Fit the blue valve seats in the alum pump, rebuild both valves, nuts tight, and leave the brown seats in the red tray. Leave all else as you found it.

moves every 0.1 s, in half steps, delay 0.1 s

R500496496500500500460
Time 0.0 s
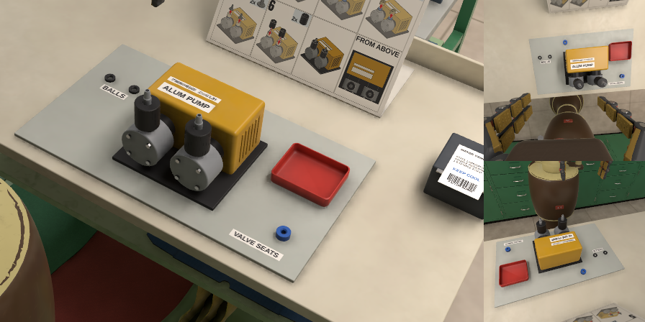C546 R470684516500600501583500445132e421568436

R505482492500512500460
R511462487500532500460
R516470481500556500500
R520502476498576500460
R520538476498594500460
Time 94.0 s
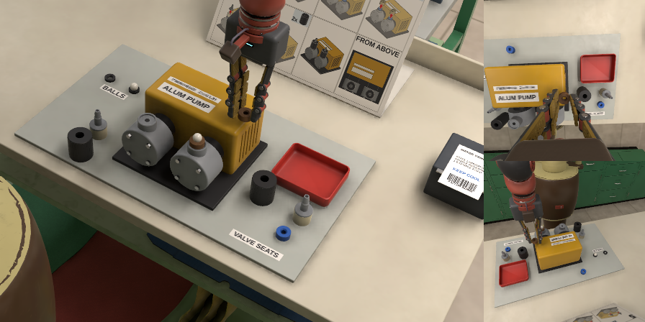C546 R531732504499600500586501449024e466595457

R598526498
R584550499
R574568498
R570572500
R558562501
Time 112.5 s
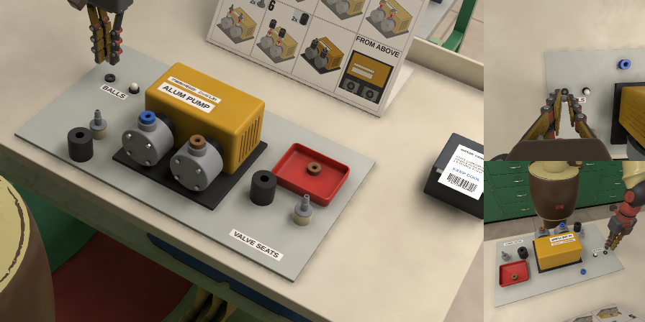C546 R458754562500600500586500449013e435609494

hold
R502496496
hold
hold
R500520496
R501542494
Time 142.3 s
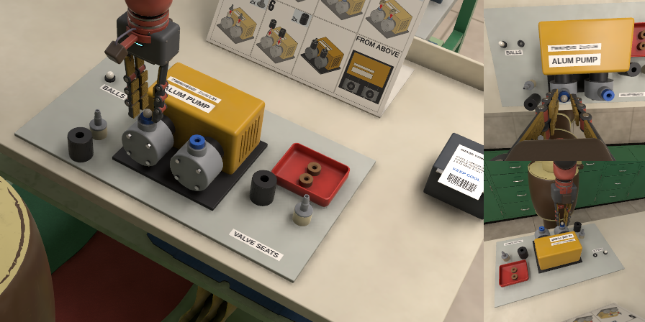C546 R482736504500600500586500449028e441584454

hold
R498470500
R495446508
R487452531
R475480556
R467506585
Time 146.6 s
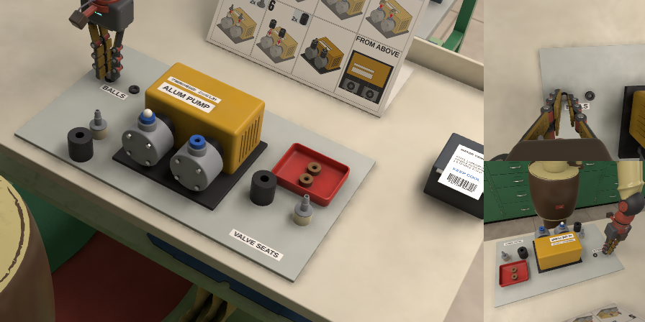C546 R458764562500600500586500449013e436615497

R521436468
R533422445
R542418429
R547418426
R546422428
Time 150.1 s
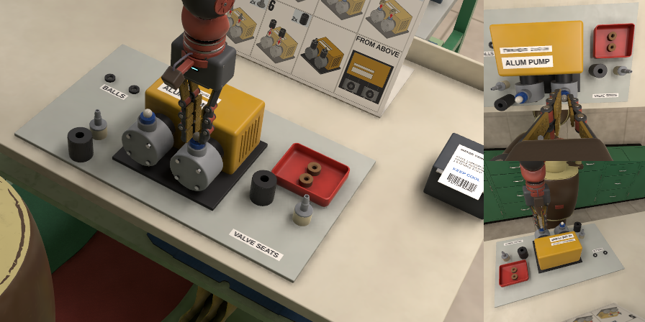C546 R504736491500600500586500449013e451586449

hold
hold
R498500498500500500514
hold
hold
hold
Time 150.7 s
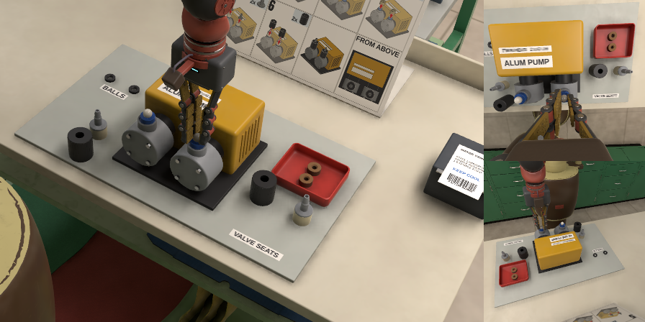C546 R505736491500600500586500449014e451586449

hold
hold
hold
hold
R500468498500500500518
R508446497
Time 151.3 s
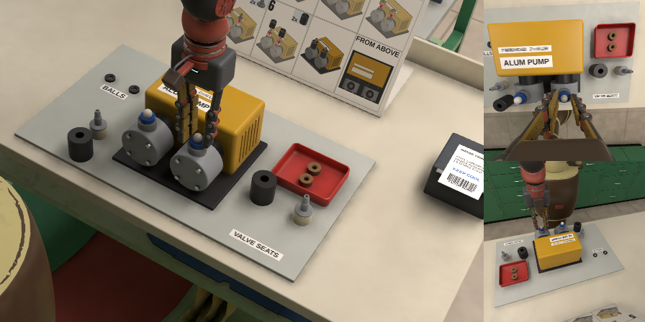C546 R504736491500600500586500449028e451586449

R533452489
R560478479
R587504471
R601524467
R603534465
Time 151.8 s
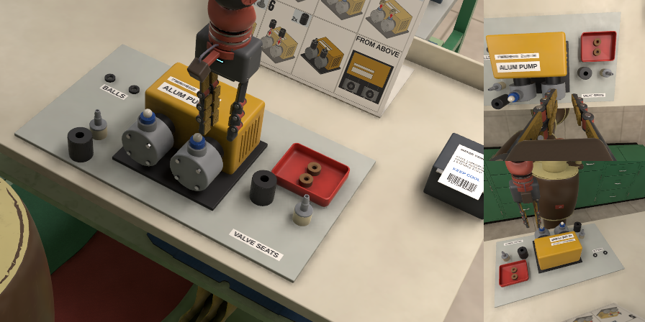C546 R519730486499600500586501449039e459588446

R601538467
R597542466
R593546468
R579546473
R562540479
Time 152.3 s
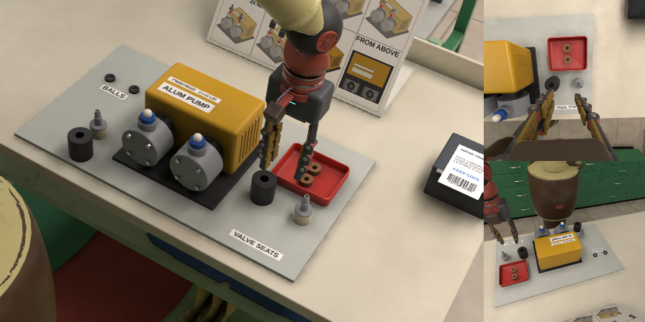C546 R544740479498600500586502449046e475599446

R533530489
R510522495
R498512500
R496504500
hold
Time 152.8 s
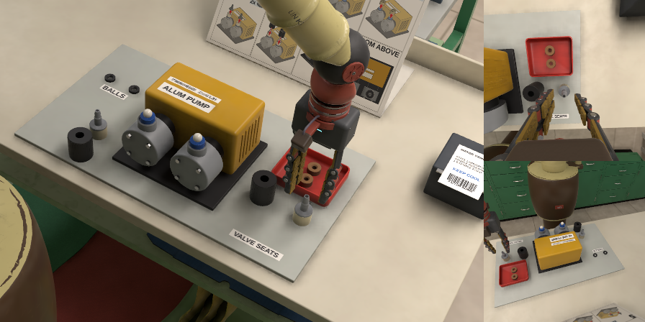C546 R553749476499600500586501449046e483607447

hold
hold
R498526502
R498554502
R496566500
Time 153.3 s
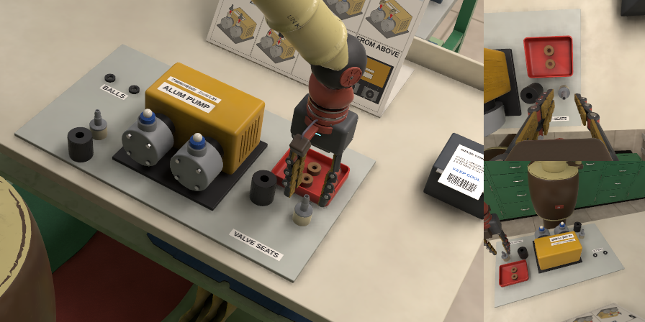C546 R553753476500600500586500449046e484608447

R500556500
R496538500
R496518500
R496506498
R496502498
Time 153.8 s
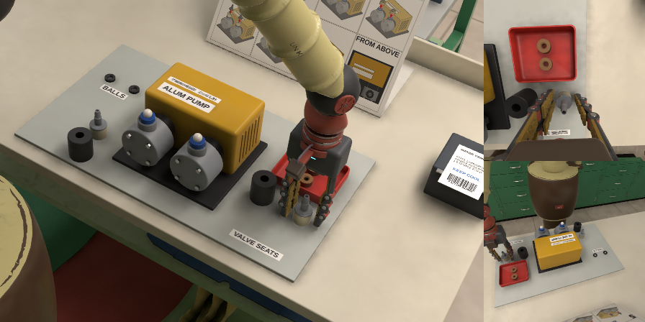C546 R553765476500600500586500449046e489616449

hold
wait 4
R496494500
hold
hold
hold
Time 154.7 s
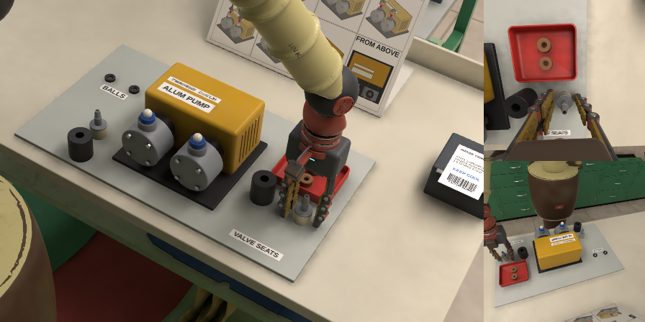C546 R553765476500600500586500449046e489616449

R498496500500500500476
hold
hold
hold
hold
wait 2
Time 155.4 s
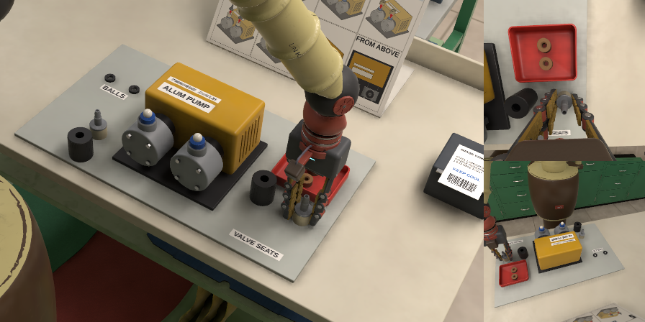C546 R553765476500600500586500449031e489617449

hold
hold
hold
R498480500
R496452500
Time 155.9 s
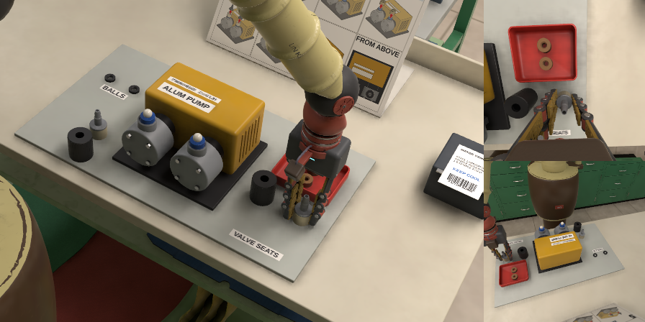C546 R553765476500600500586500449031e488616449

R490428503
R477422506
R457424512
R432426520
R416426525
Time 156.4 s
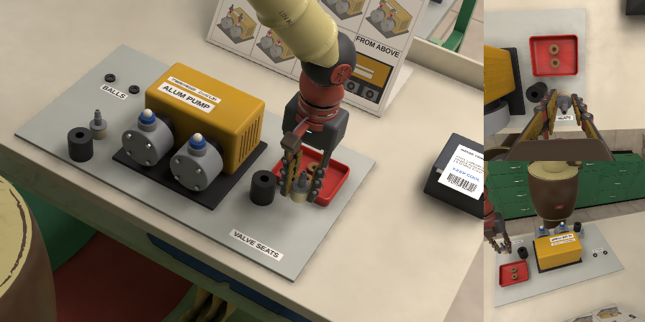C546 R548749477500600500586500449031e480605447

R409426526
R407432528
R403442530
R401452530
R403456530
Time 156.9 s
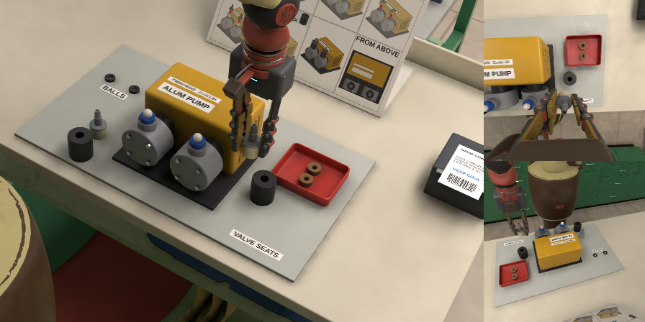C546 R522730486501600500586499449031e456586446

R413472527
R434498520
R459518513
R484522505
R494516499
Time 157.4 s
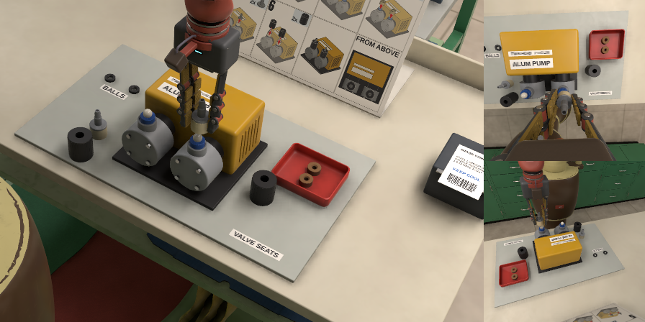C546 R505728491500600500586500449031e448583447

R498506498
hold
R498496498
hold
hold
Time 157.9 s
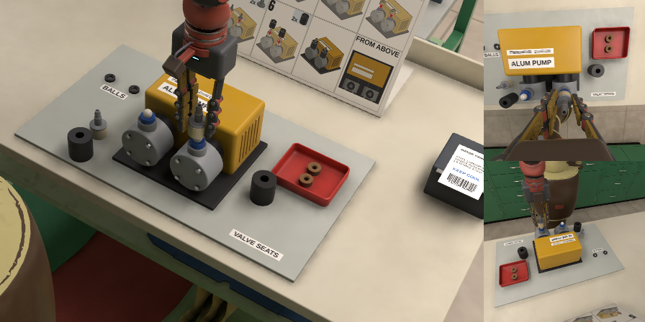C546 R504730491500600500586500449031e449584447

hold
hold
R500498498
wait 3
R498512498
R498526498
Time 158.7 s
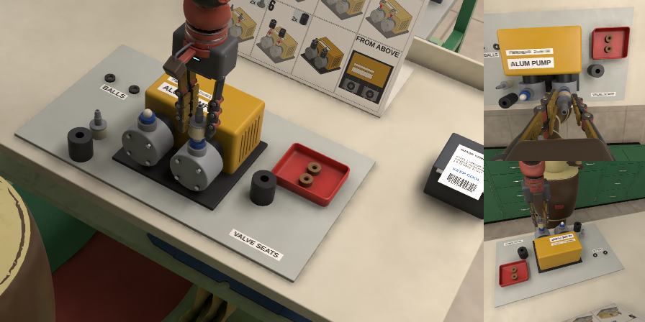C546 R505731491500600500586500449031e450585448

R498526500
R500514500
R498504498
hold
R498500498
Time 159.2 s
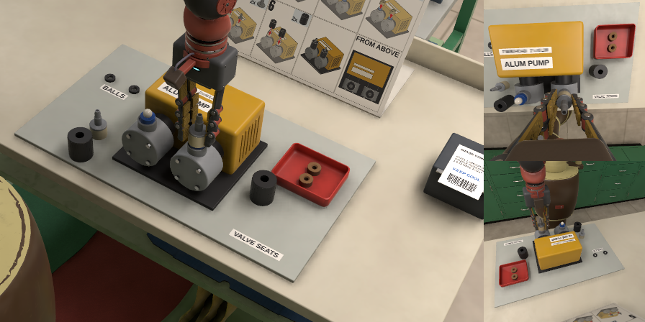C546 R505736491500600500586500449031e451586450

hold
hold
R498500498500500498515
hold
hold
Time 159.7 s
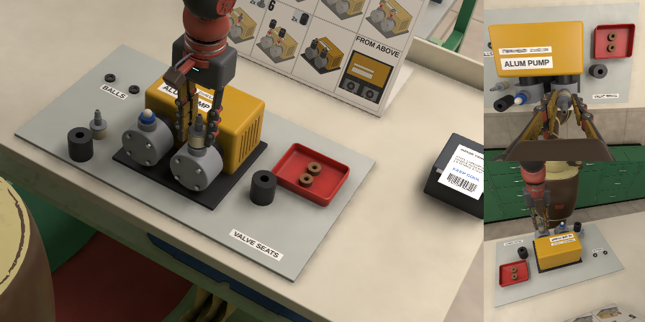C546 R505736491500600500586500449031e451586450

hold
hold
hold
hold
hold
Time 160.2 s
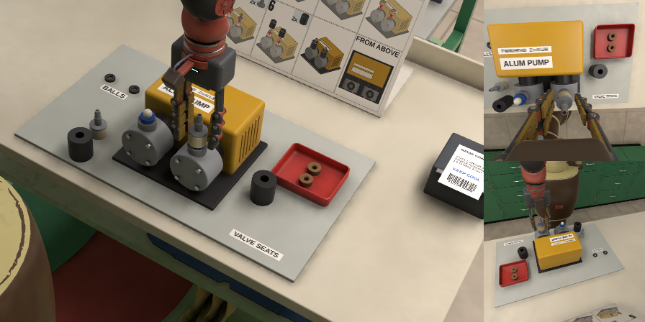C546 R505736491500600500586500449046e451587450

R500466500
R498434500
R496410502
R488408503
R466436519
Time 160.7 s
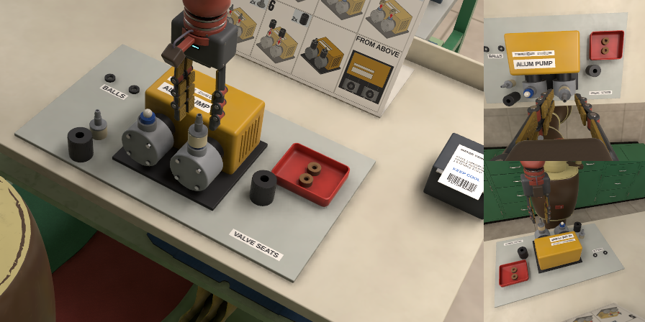C546 R504722491501600501586500449046e446581445

R441474537
R419506551
R411522559
R407534558
R409538556
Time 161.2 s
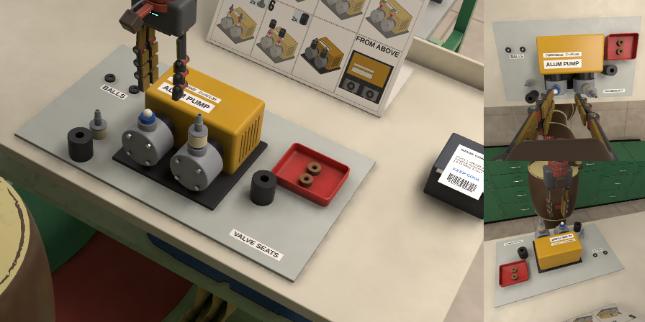C546 R484721505501600499586499449046e435579448

R409542554
R411544553
R415542551
R424542546
R449554530
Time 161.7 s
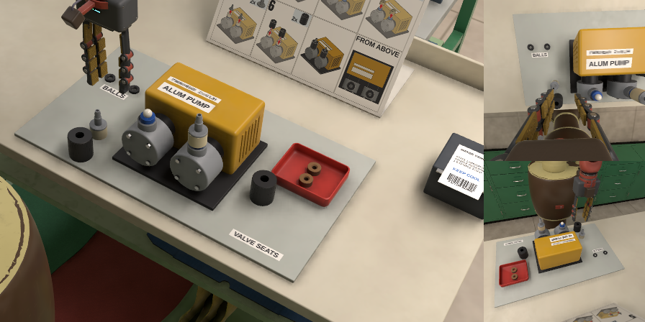C546 R461733520501600499586499449046e430583460

R477566512
R494562501
R498550498
R500530498
R500516496
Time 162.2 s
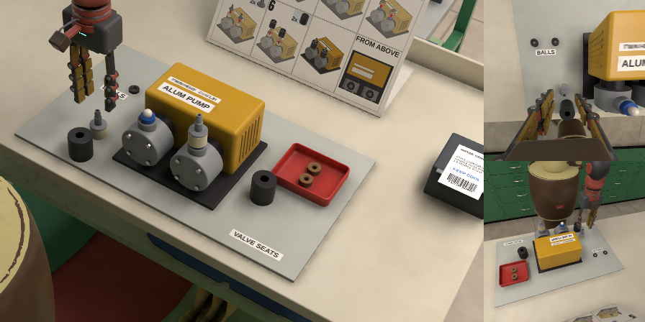C546 R458748522500600499586500449046e433591469

hold
R500500498
hold
hold
hold
hold
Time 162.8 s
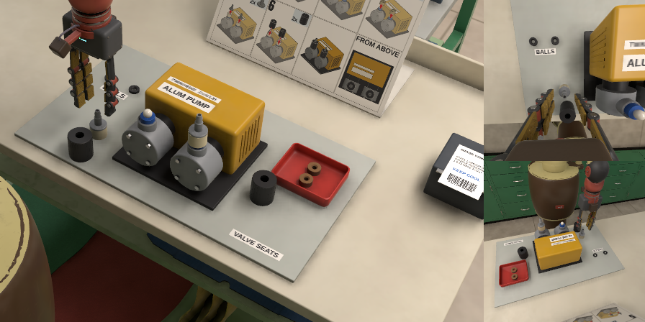C546 R458749522500600500586500449046e434592470

R500496496
R502496496
R502496496
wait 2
R500526496
R502554496
R502566496
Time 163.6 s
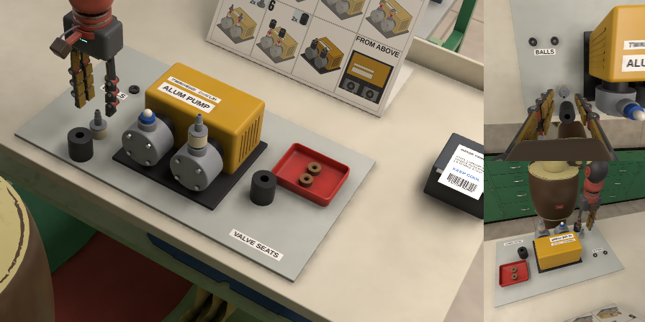C546 R458751521500600500586500449046e434593471

R500558498
R498538496
R498520496
R500506496
R500502496
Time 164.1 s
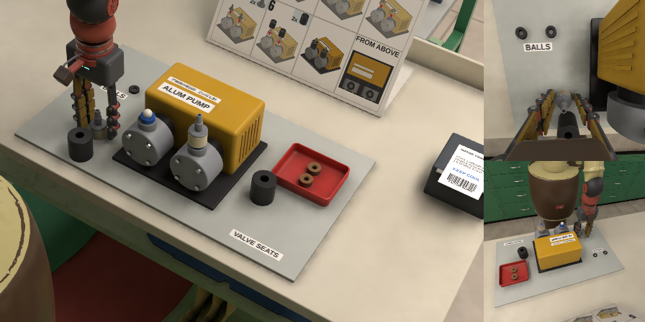C546 R458765521500600500586500449046e438602479

hold
hold
hold
R500498498500500500476
hold
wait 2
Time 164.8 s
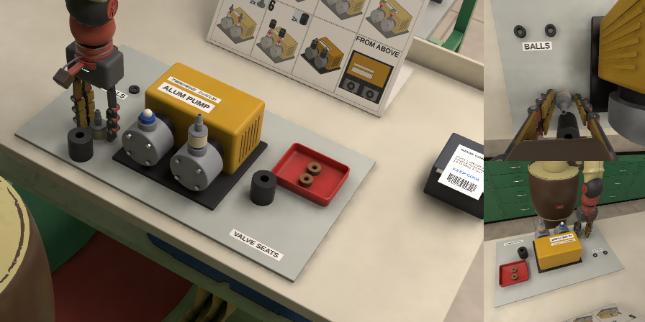C546 R458765521500600500586500449046e438602479

hold
hold
hold
hold
hold
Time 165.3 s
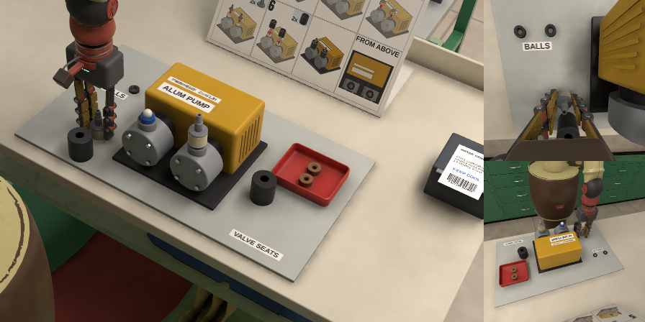C546 R458765521500600500586500449031e438602479

hold
R502480498
R502450496
R504418496
R505396492
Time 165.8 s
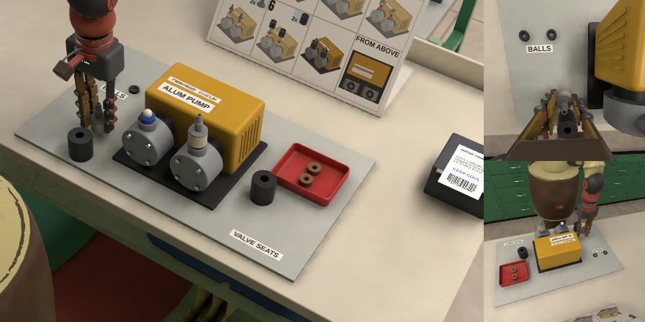C546 R458759521500600500586500449030e437599476

R509390493
R509396493
R521414484
R547438468
R569454450
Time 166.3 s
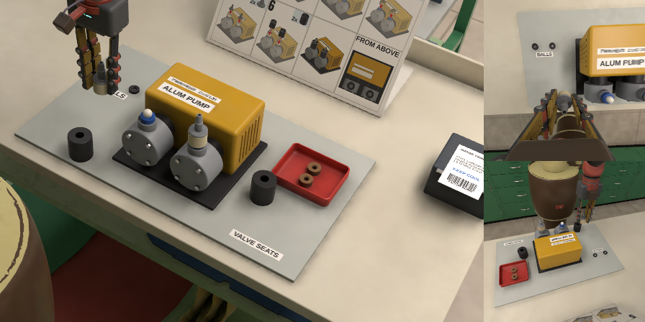C546 R462733518500600501586500449030e431584460

R581456441
R577466440
R562488451
R541508467
R521520484
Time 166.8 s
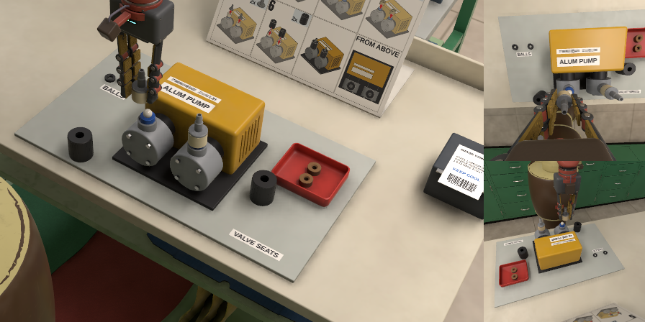C546 R481727505500600500586501449030e437580450

R506518495
R500510498
R498502498
R498500496
R500498496
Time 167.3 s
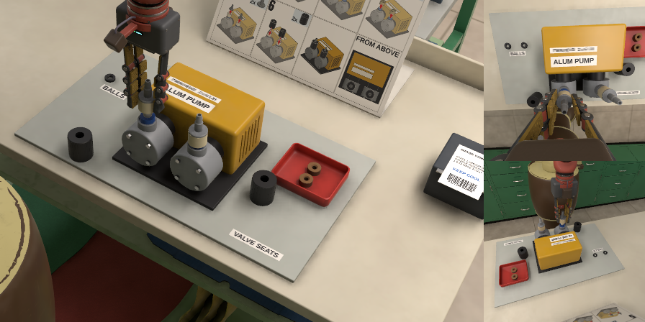C546 R482730504500600500586500449030e438582452

hold
hold
R500512498
R498526500
R498526498
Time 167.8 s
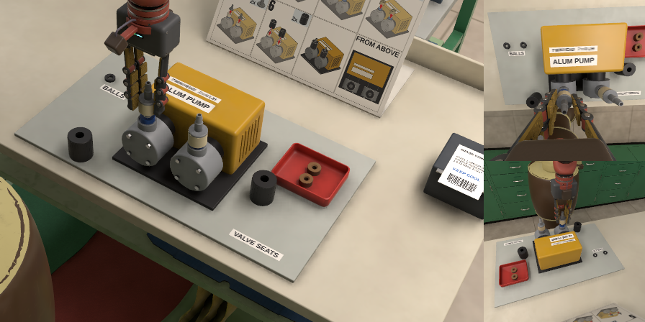C546 R482733504500600500586500449030e439582452

R500514498
hold
R498498496
R498498498
hold
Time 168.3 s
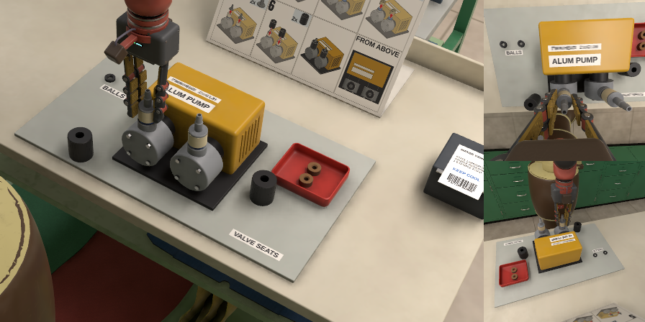C546 R482736504500600500586500449030e440584454

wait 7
R500500498500500500515
hold
hold
hold
hold
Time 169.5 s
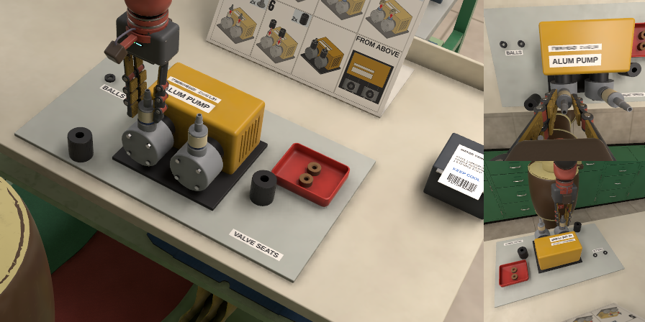C546 R482736504500600500586500449034e441585455

hold
hold
hold
hold
hold
R500466498502500500510
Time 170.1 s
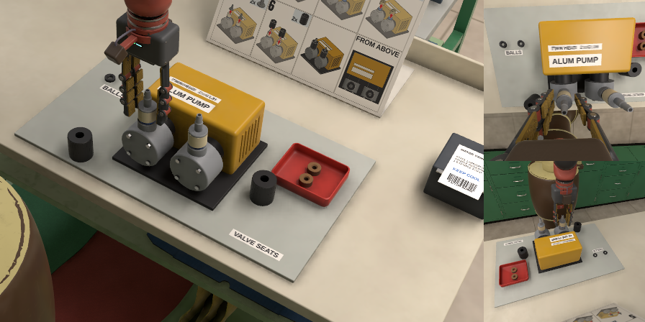C546 R482736504500600500586500449046e441585455

R498434498
R496408498500500500500
R488408497
R464436503
R433474508
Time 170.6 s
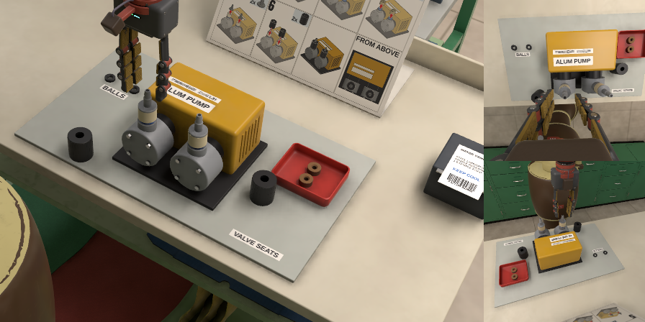C546 R481720504501600501586500449050e433577446

R413504511
R407520510
R417546507
R435572504
R452586502
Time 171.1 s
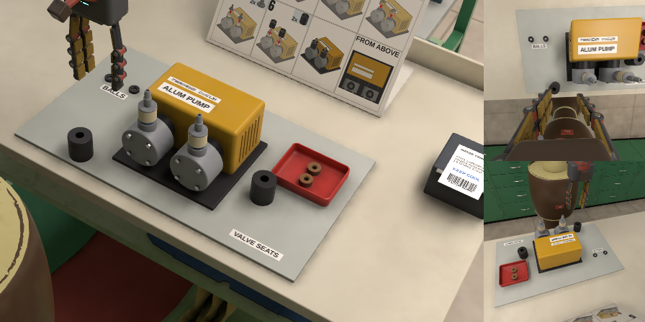C546 R459724507501600500586499449056e425577448

R462590501
R474590500
R488586497
R496564496
R498540496
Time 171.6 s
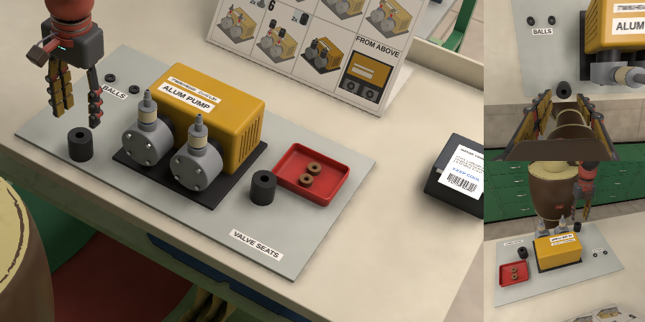C546 R452748508500600499586499449056e430588463

R498520496
R500510496
hold
hold
hold
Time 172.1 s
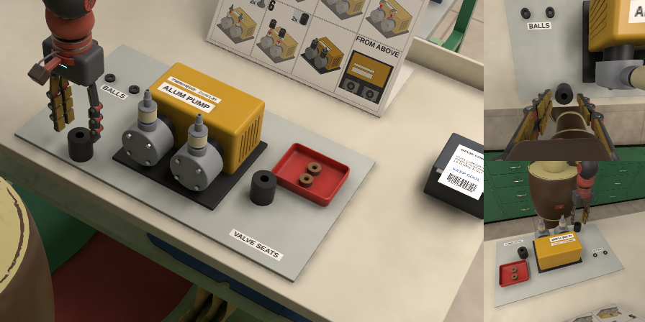C546 R452752508500600500586500449056e431590465

R500498498
R500502498
R500518498
R500536498
R500536498
R500522498
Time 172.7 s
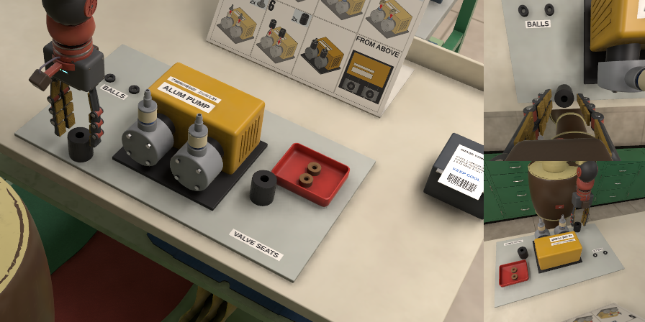C546 R452758508500600499586500449056e433594469

R500508498
R500502496
hold
R500498498
hold
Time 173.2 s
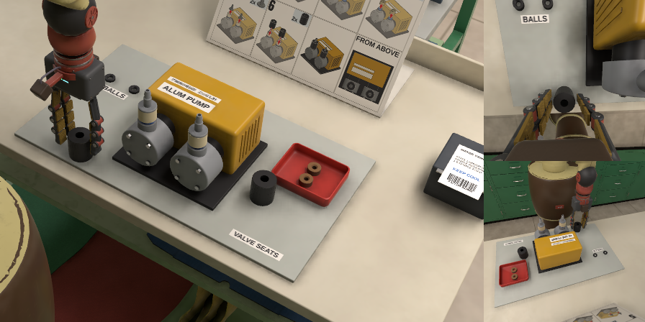C546 R452761508500600500586500449056e434595470

hold
R500498498502500500477
hold
hold
hold
hold
